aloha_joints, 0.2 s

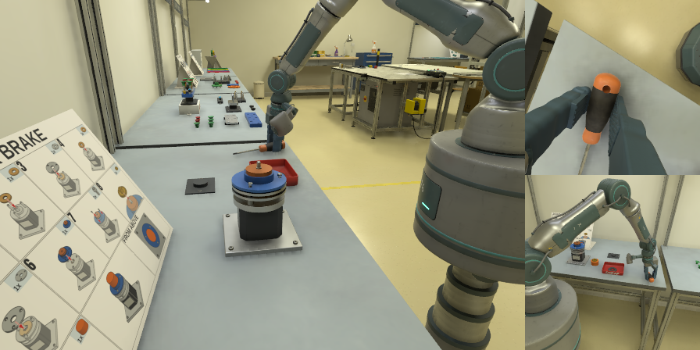R joints 26 53 89 -10 30 -52, 603 -307 14, 9 -14 -99, -55 82 -17, 31. Torso joints 244. Base. Camera 437 813 376, 18 -91 -38, -98 -19 0
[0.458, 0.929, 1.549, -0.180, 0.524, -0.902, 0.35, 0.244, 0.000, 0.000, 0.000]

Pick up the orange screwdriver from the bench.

[0.458, 0.911, 1.554, -0.175, 0.538, -0.907, 0.24, 0.244, 0.000, 0.000, 0.000]
